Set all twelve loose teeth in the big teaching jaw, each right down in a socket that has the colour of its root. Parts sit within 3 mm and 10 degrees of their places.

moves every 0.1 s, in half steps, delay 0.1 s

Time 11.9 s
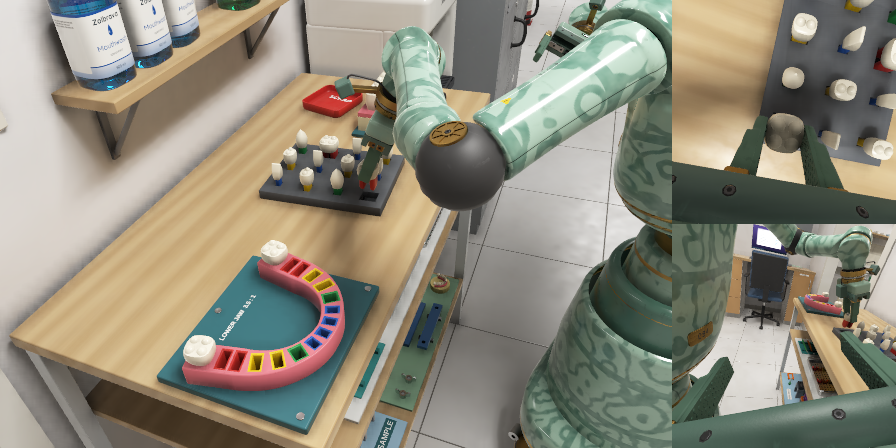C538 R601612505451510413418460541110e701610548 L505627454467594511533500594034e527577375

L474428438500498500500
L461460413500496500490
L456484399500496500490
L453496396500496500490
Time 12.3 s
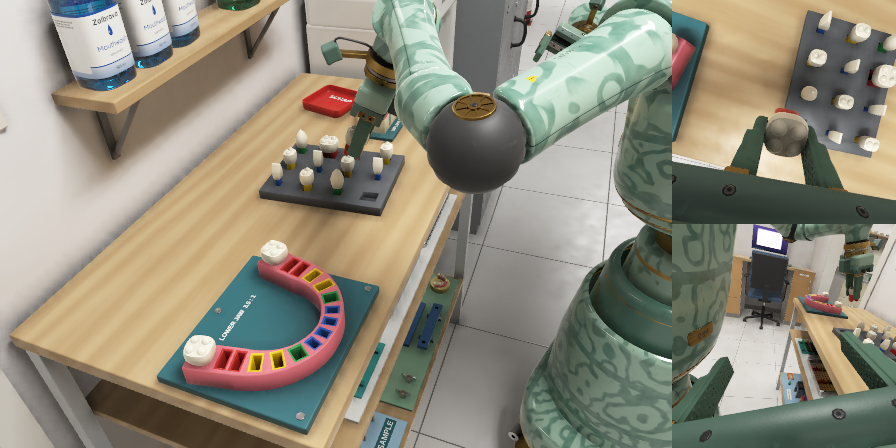C538 R601612505451510413418460541110e701610548 L500612443467594511532500595034e530566365

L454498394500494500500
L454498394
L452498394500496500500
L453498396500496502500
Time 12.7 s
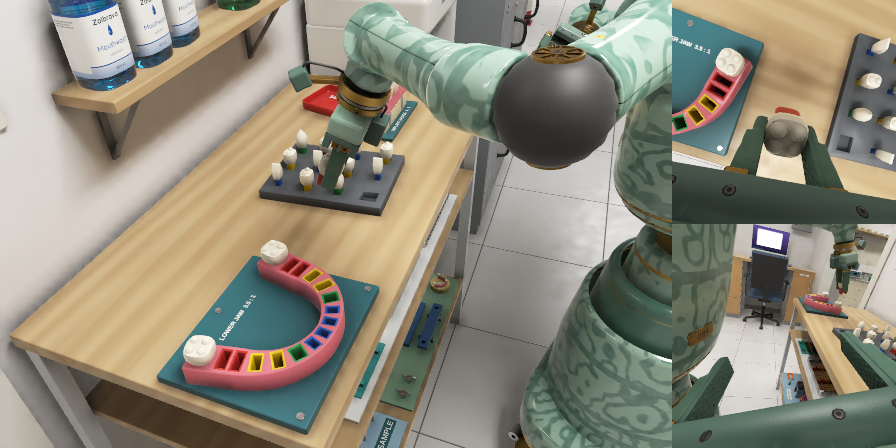C538 R601612506451510413418460541110e701610548 L490612421467594510529500596034e541549351

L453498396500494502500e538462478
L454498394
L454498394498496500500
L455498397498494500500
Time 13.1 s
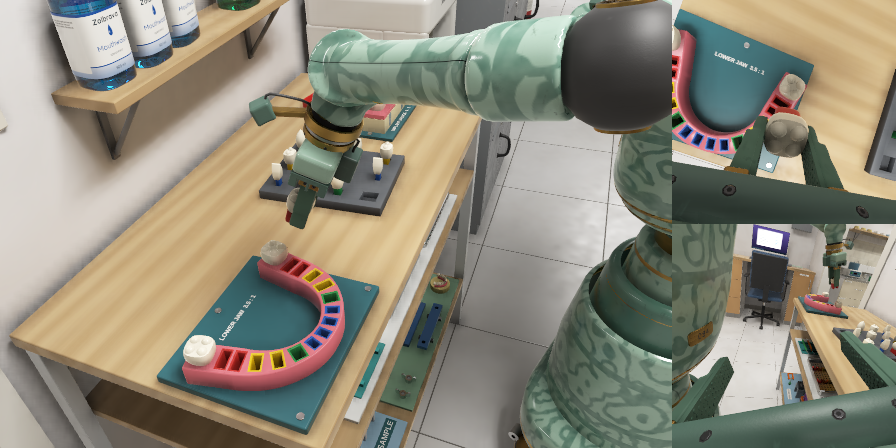C538 R601612505451510413418460541110e701610548 L480612399467594509526499597034e550540346

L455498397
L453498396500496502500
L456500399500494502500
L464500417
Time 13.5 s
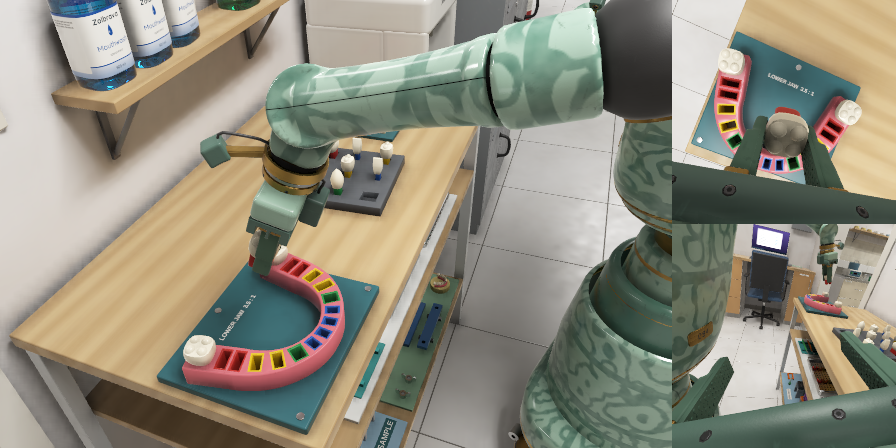C538 R601612505451510413418460541110e701610548 L470612377467594508523500597034e552538345

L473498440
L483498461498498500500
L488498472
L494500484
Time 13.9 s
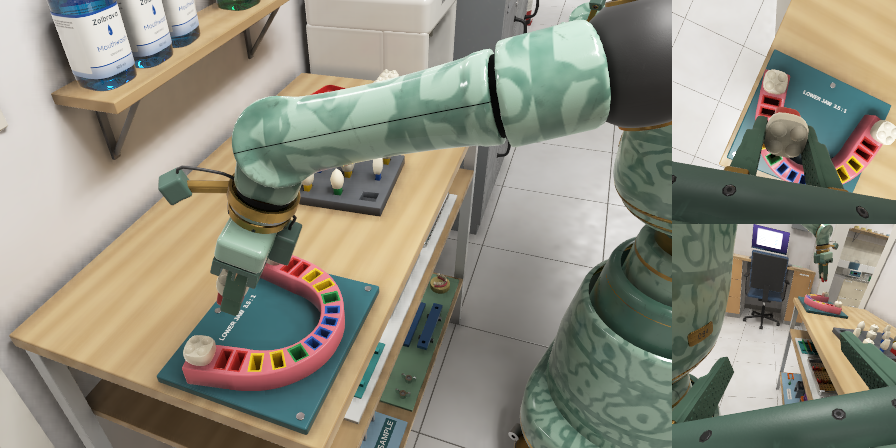C538 R601612505451510413418460541110e701610548 L464612364466594507520500598034e551540345

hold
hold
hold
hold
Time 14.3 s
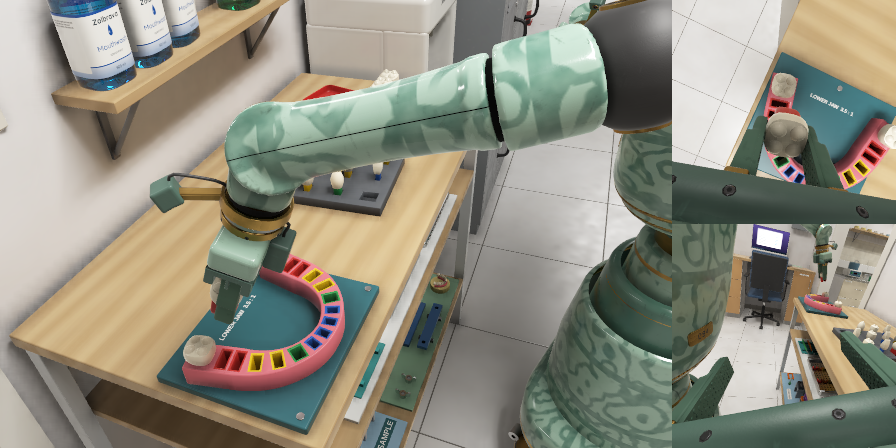C538 R601612505451510413418460541110e701610548 L463612362466594506520500598034e551540346

L510500519500500498500
L521502540501502496500
L532504565499504494500e502500499
L541506584498504493500e500500500
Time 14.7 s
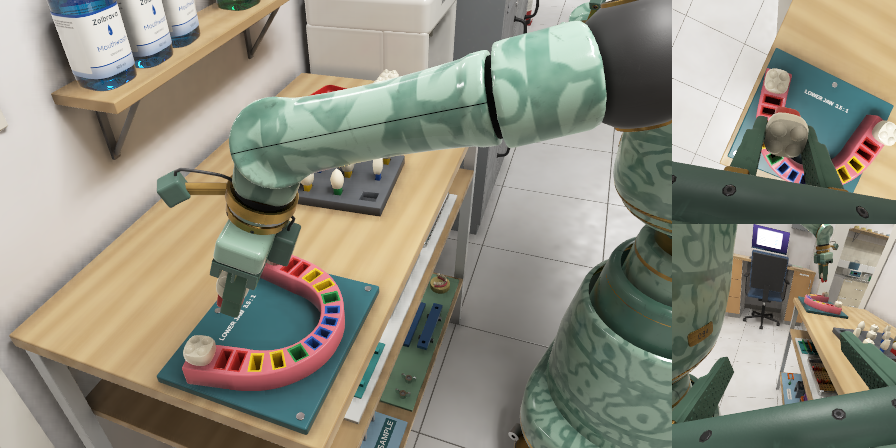C538 R601612505451510413418460541110e701610548 L465612365468594507520500598034e551539346

L547510596496504491500e493504504
L552510599498504489500
L550510599498504489500
L550510599498504489500
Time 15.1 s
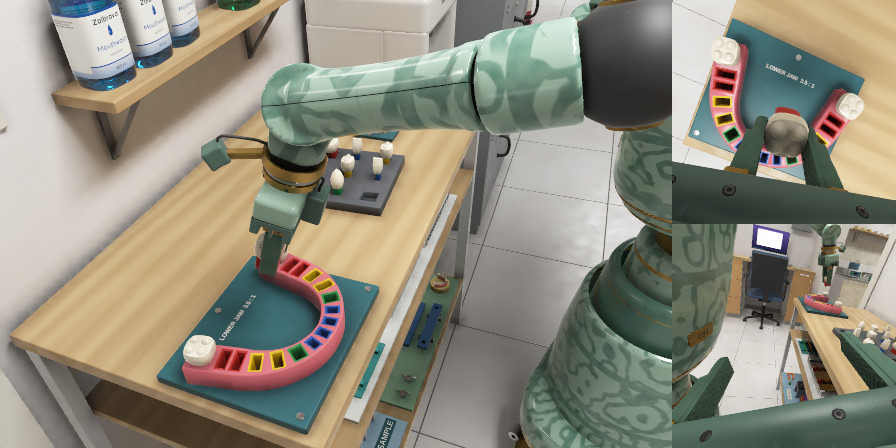C538 R601612505451510413418460541110e701610549 L474614384473596506523501597034e550540346

L550510600498504489500
L548510598498506489500
L548512598498506489500
L548516598498504489500
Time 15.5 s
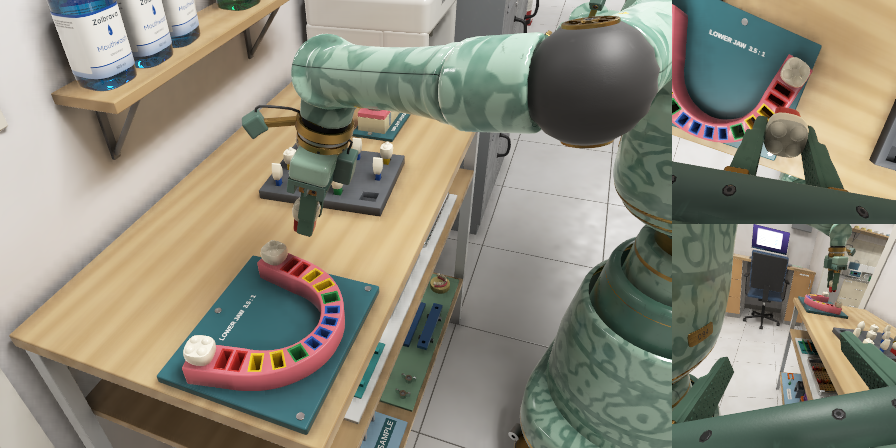C538 R601612505451510413418460541110e701610549 L485616405481598505526501596034e543546350

L549520596498504491500
L548524598498504491500
L549528596498504491500e456570561
L549534596498504489500e459566568
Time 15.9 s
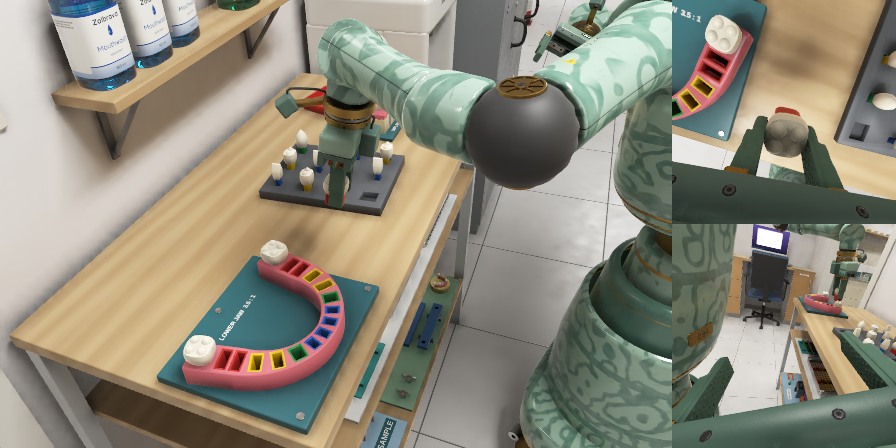C538 R601612505451510413418460541110e701610549 L495620425487599503529501596034e535561358

L547538594498504489500
L546542589498504489500
L537538575499504494500
L531534559499504496500
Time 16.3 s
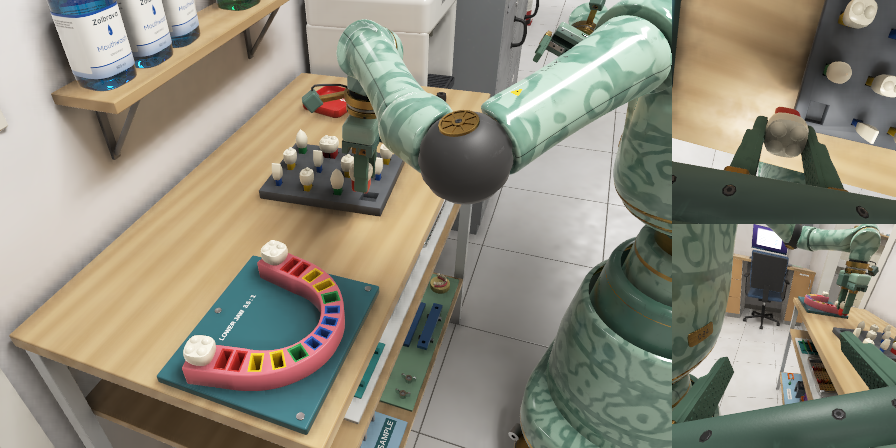C538 R601612505451510413418460541110e701610549 L505628444495600502532500595034e527575373

L517518533
L507504512500500498500
hold
L500500498
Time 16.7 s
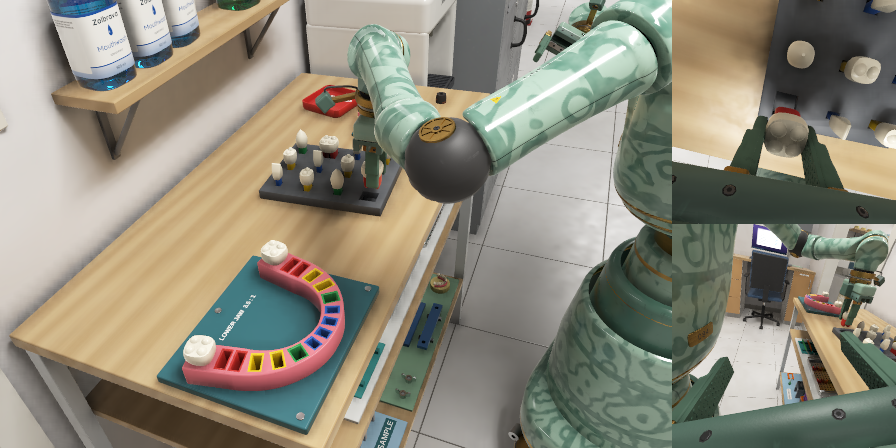C538 R601612506451510413418460541110e701610549 L509633453497600501534500594034e525580381

hold
hold
L494514499
L488528499
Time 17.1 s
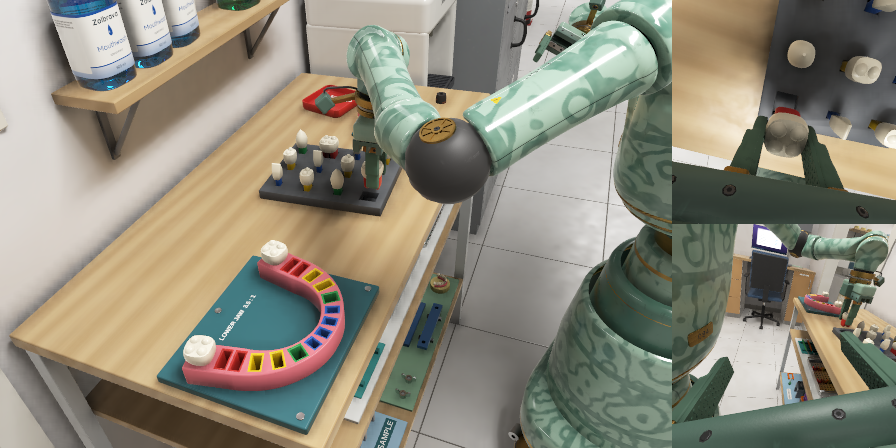C538 R601612506451510413418460541110e701610549 L509633453497600501534500594034e525580381

L490530500
L496524501
L500522500
L500520500
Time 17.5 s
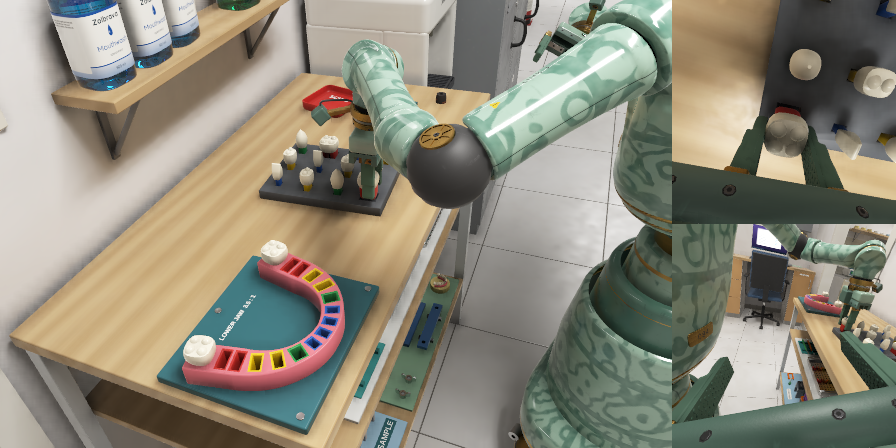C538 R601612506451510413418460541110e701610549 L507638453498600501534500594034e526582381

L500512500
hold
hold
L500502498498500500516
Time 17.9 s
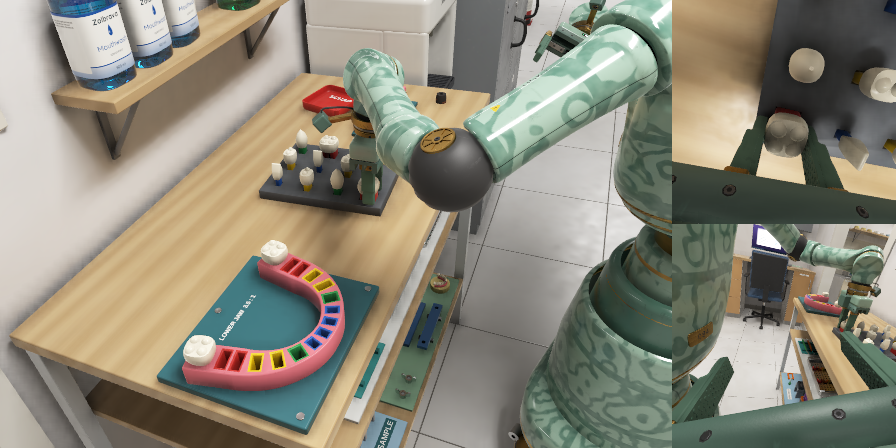C538 R601612506451510413418460541110e701610549 L507641453497600502534500594034e526583381

hold
hold
hold
L500496500501500504500
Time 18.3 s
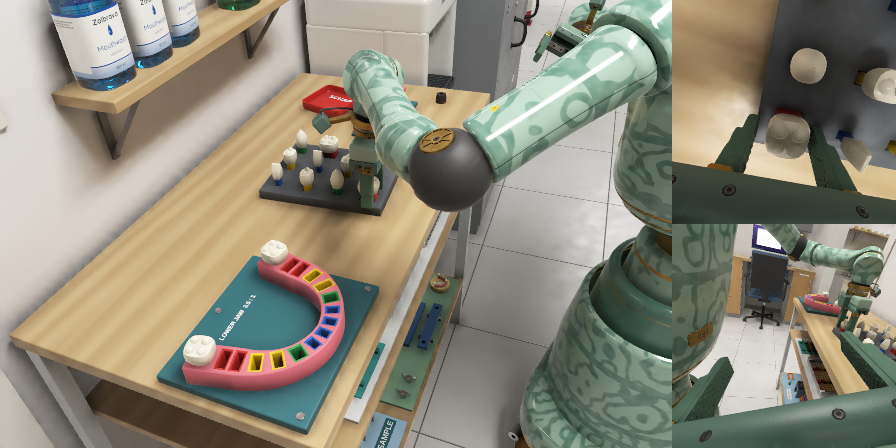C538 R601612505451510413418460541110e701610549 L507642453497600501534500594050e526583382

L500494502504500509500
L498490501506500518500
L496486501508500525500
L494484501509500529500
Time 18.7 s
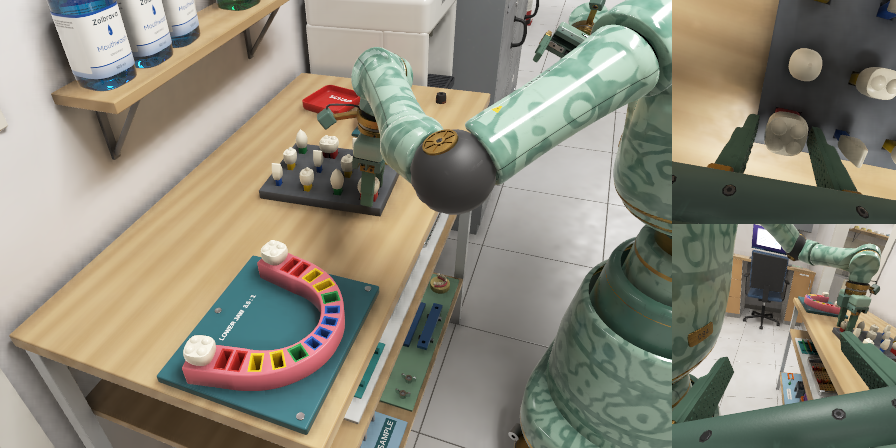C538 R601612505451510413418460541110e701610549 L507640453488599504534500594050e526583380

L496484501509500529500
L496486501508500525500
L498490501506500516500
L498492500504500509500
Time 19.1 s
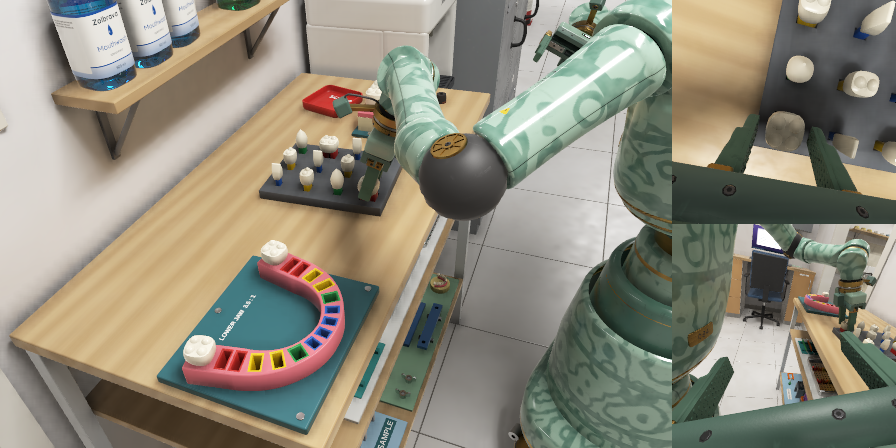C538 R601612505451510413418460541110e701610549 L506637453470595510534500594050e528582376

L500496500
hold
L502500500500500500500
hold
L500502500500500500497
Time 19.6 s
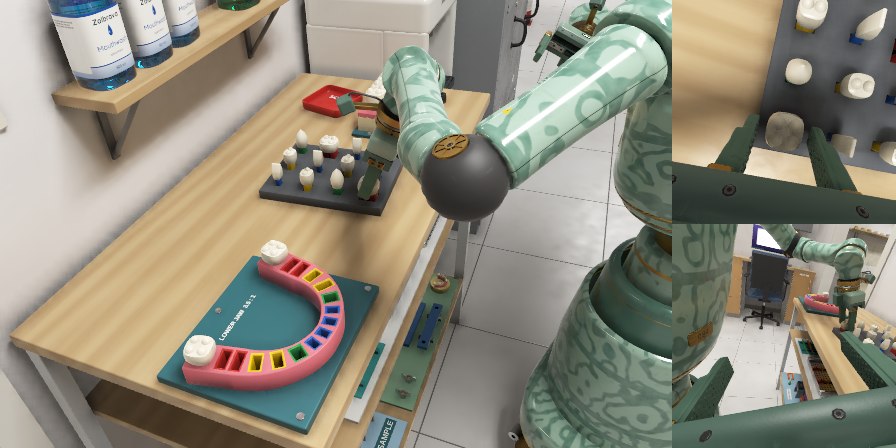C538 R601612505451510413418460541110e701610549 L506637453468594511534500594050e529582375

L500504500
L500504500501500502460e500496500
L500502500501500502460e500496500
L500502500500500500490e498496500
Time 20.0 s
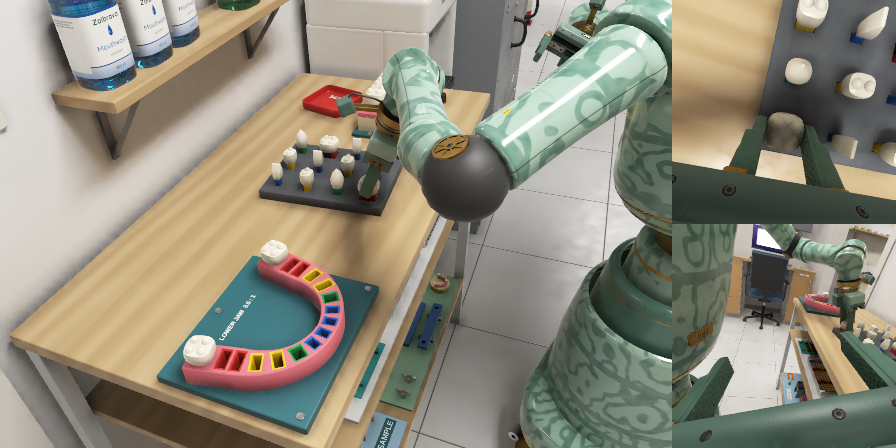C538 R601612506451510413418460541110e701610549 L506637454467594512534500594035e529582375

L500502500500500500490
L500502500500500500490
hold
hold
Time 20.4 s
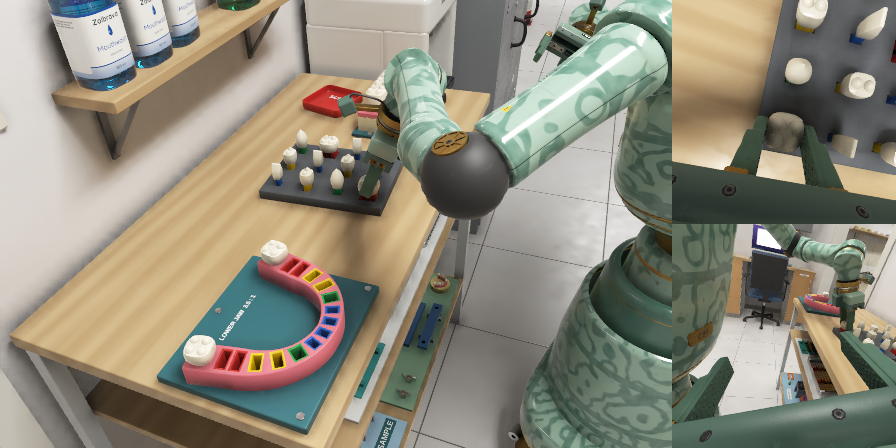C538 R601612505451510413418460541110e701610548 L506637454467594512534500594034e528581375

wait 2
L500474500
L500442498
L498412491
L493404480
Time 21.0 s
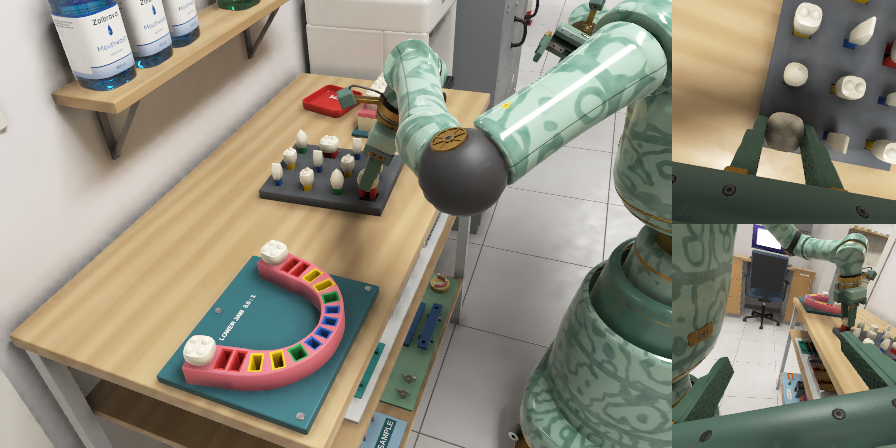C538 R601612506451510413418460541110e701610548 L506632453467594512534500594034e528579374

L477426449500498500500
L464456419500496500500
L456480401500496500500
L456492399500496500500
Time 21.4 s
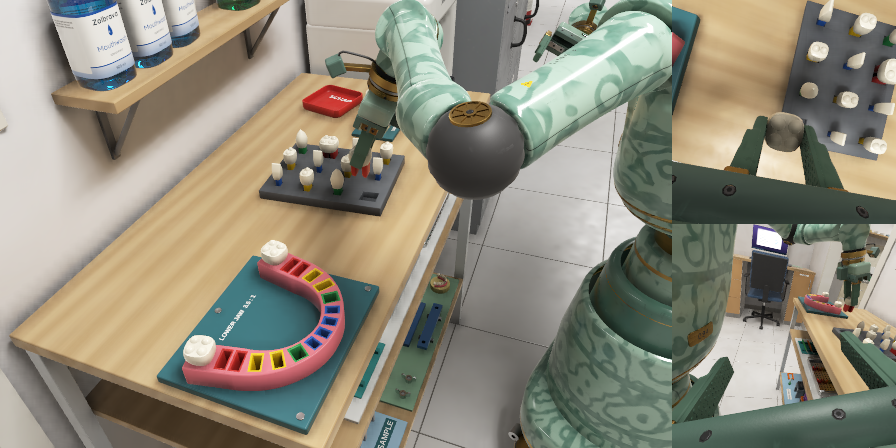C538 R601612506451510413418460541110e701610548 L501617444467594511532500595034e530568365

L455498398498496500500
L455498398498496500500
L455498397500496500500
L455498397500494500500
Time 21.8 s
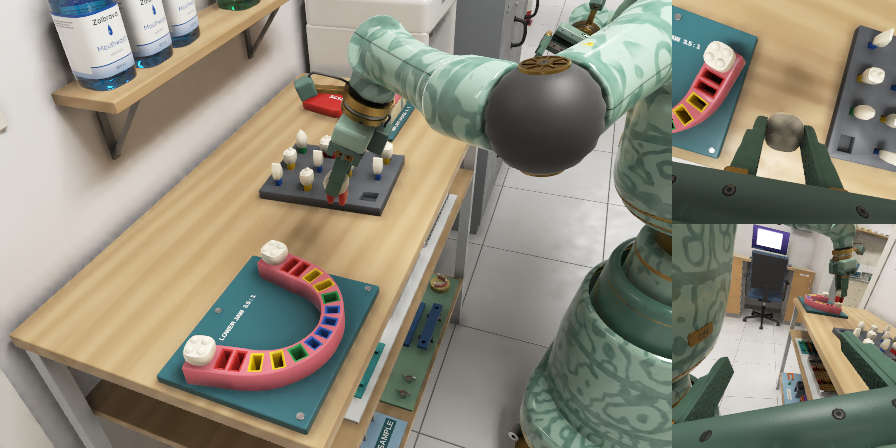C538 R601612506451510413418460541110e701610548 L492617423467594510530500595034e540552352

L455498397
L455498397500496502500
L455498397500496502500
L455498398500496500500e521486489
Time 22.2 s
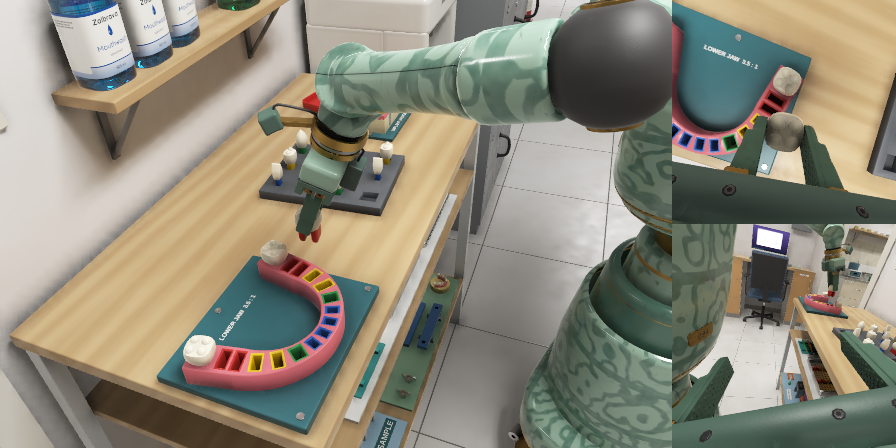C538 R601612506451510413418460541110e701610548 L482617401467594509527500596034e548540347

L455498398500496500500e514496491
L455498398500496500500e510500494
L456498399498494501500e503504497
L459500404
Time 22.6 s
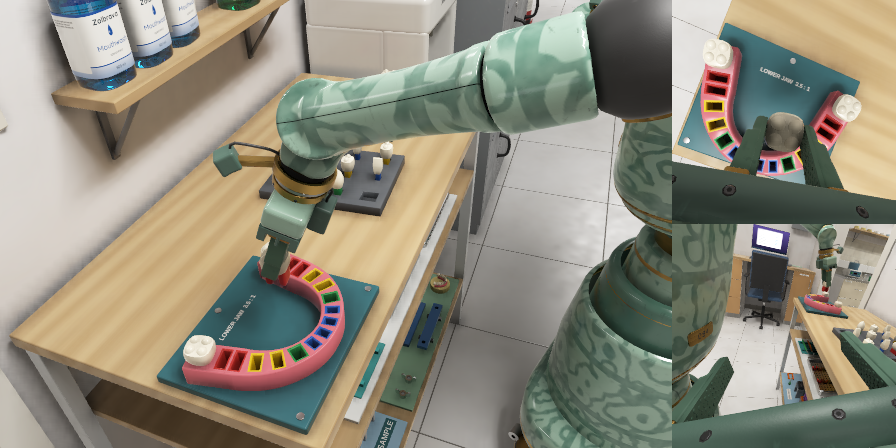C538 R601612505451510413418460541110e701610548 L472616380467594509524499597034e551538345

L467500424500496500500
L476500445
L485498461
L490498473
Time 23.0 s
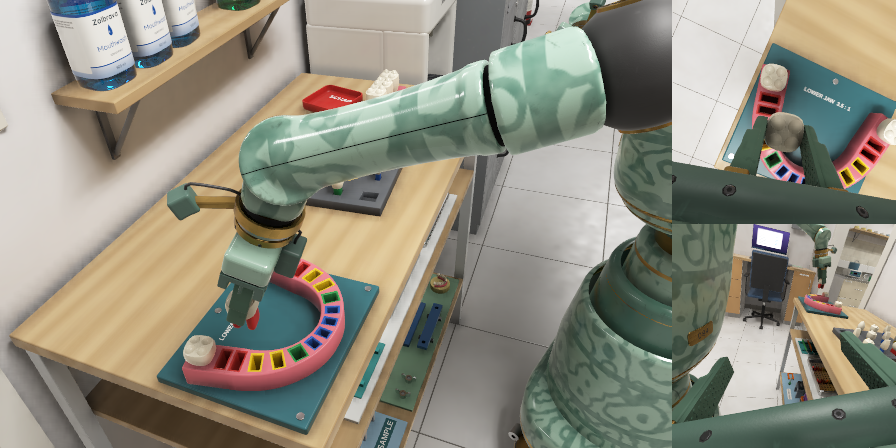C538 R601612505451510413418460541110e701610548 L465617364466594508521499598034e550540346

L493498486
hold
L500498500
hold
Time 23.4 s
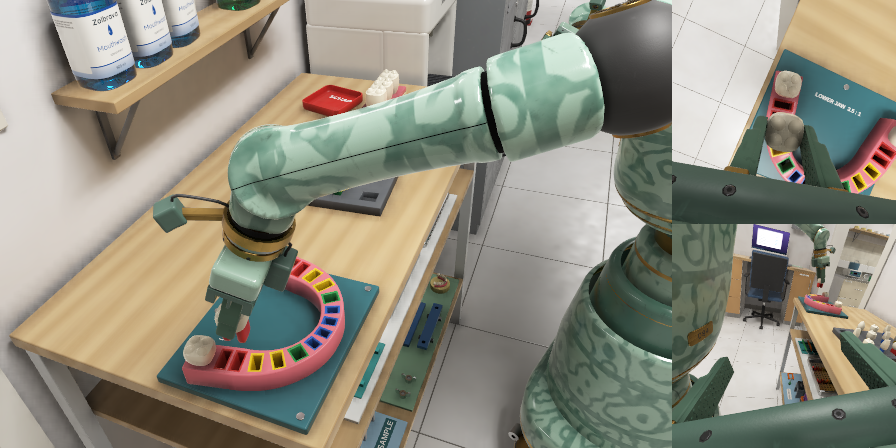C538 R601612505451510413418460541110e701610548 L463617360466594508521500598034e550541346

hold
hold
L489520502
L476540505498498500500
L476548505
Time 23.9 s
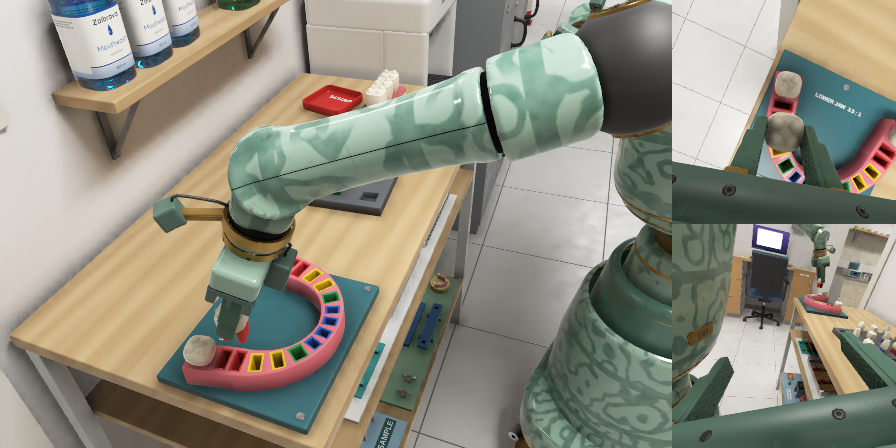C538 R601612505451510413418460541110e701610548 L462618360466594508521500598034e549542346

L485544503
L496540499
L500538500
L502536500
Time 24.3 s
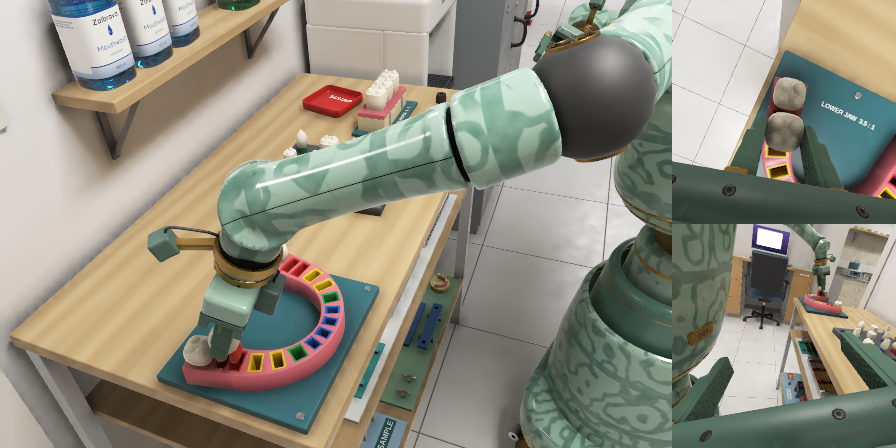C538 R601612505451510413418460541110e701610548 L459627361466594507520500598034e544548349

L500532500
L502520500
hold
hold
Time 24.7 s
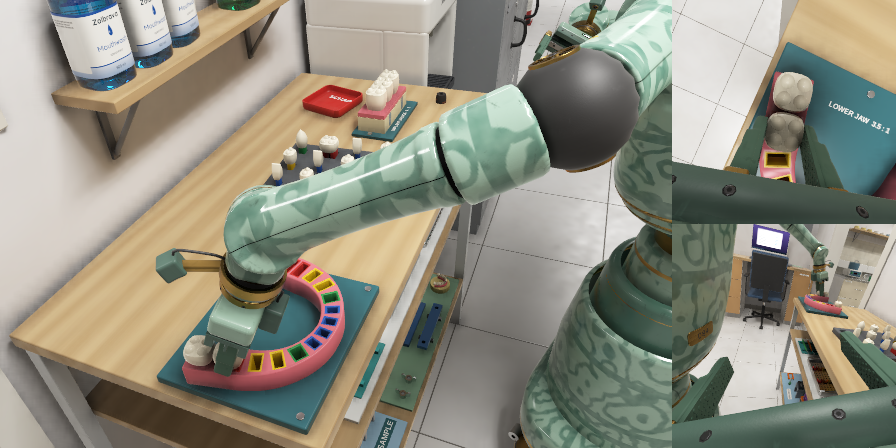C538 R601612505451510413418460541110e701610548 L459634361466594507520501598034e543551350

L502500499500500500511
hold
hold
hold
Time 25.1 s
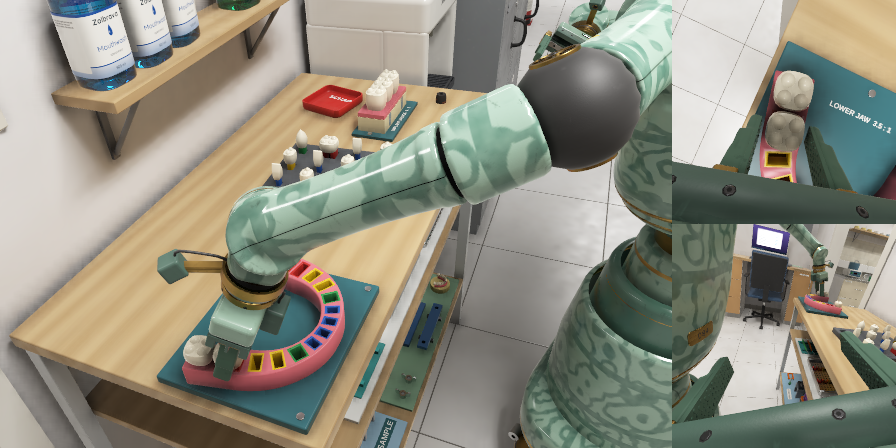C538 R601612505451510413418460541110e701610548 L459634361466594506520501598045e543550350

L500494500
L500472500
L501446504
L507430524
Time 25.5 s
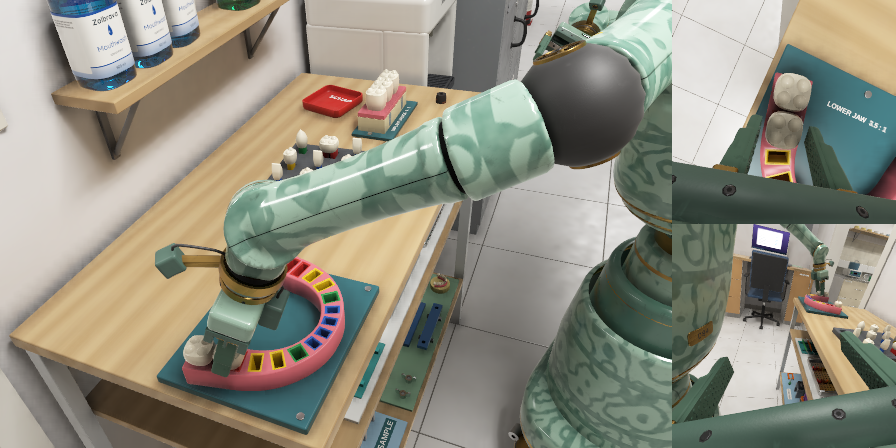C538 R601612505451510413418460541110e701610548 L459631361466594506520501598045e543550349

L511432548500502500500
L517460576500504500500
L520490595500504500500
L522508606502504500500
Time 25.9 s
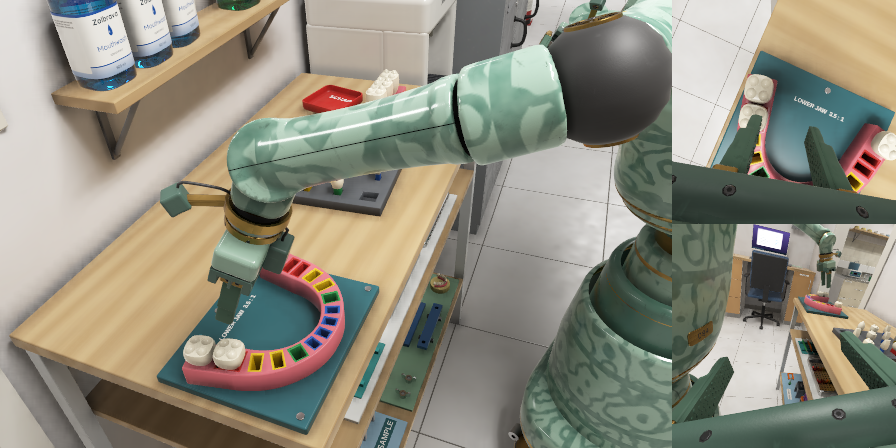C538 R601612505451510413418460541110e701610548 L462620373466594507522501598045e546544348

L521508608502504500497
L523508608500504500500
L524508607500504500500
L524508607502504500500
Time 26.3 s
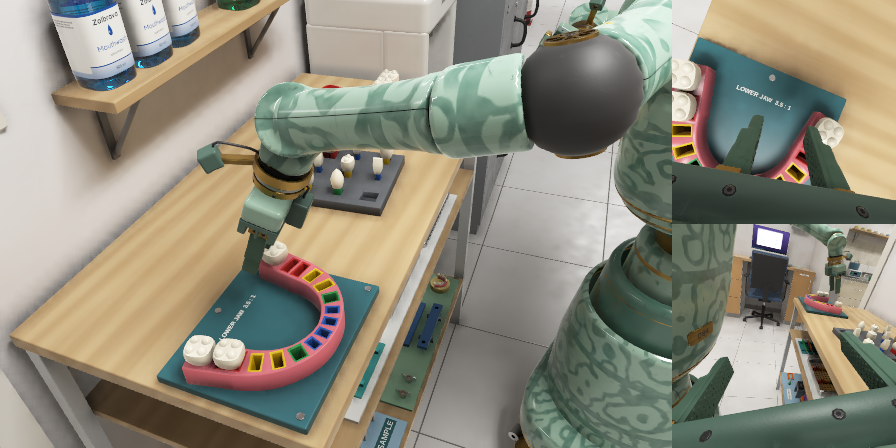C538 R601612505451510413418460541110e701610548 L466622395466594508524501597042e543548350

L524508607502504500500
L523508608500504500500
L522508606500504500500
L521508608502504500500e464552549
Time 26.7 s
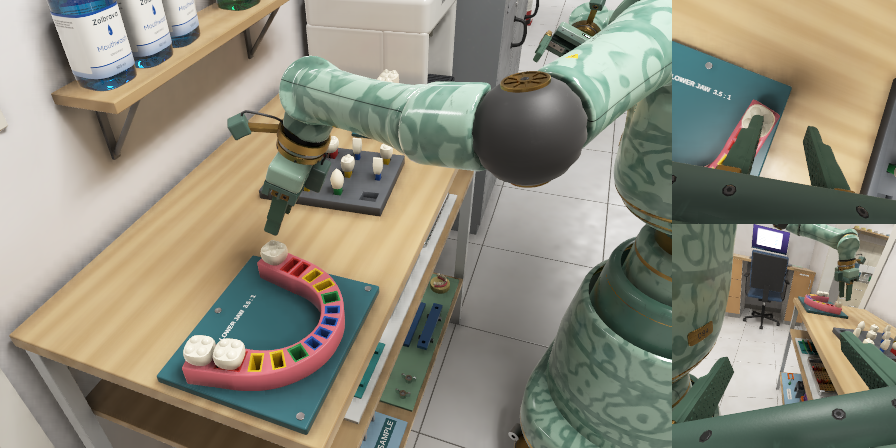C538 R601612505451510413418460541110e701610548 L471623417466594509527501596042e537558356

L524508607502504500500
L523506608500506500500
L524508607
L522508604500504500500
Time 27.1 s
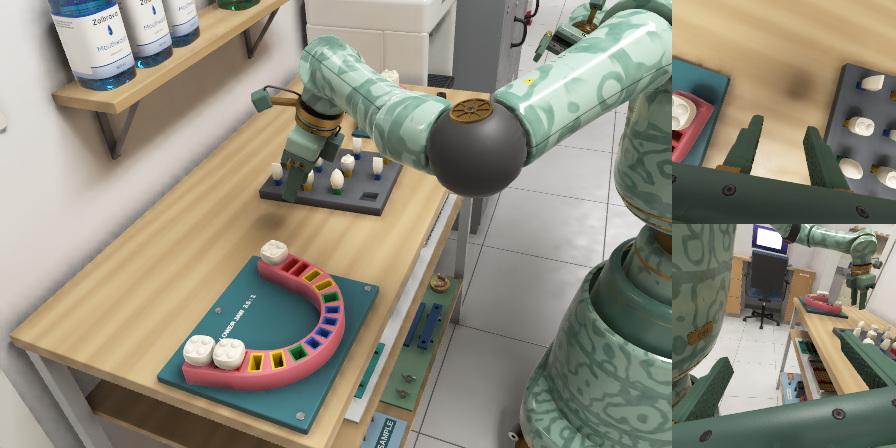C538 R601612505451510413418460541110e701610548 L476625440466593510531501595042e529569367

L522508598502504500500
L517504576
L512502552
L508502535500502500500
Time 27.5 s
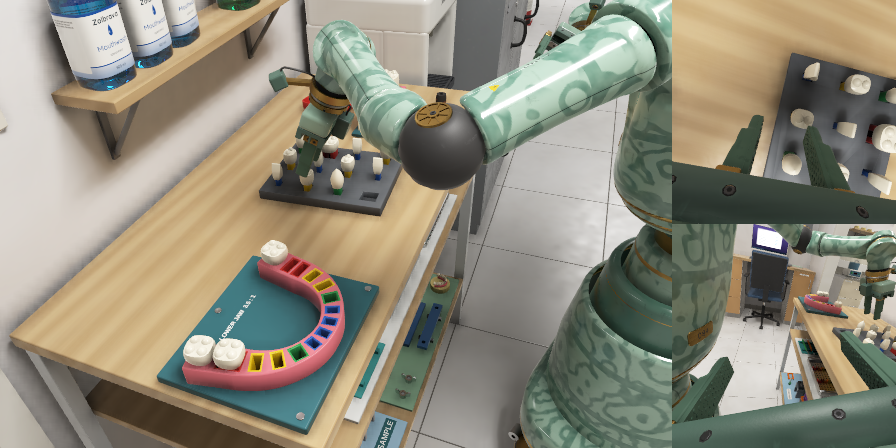C538 R601612506451510413418460541110e701610548 L480626458466593511532500595042e523576382

L508502527
L504500515
hold
hold
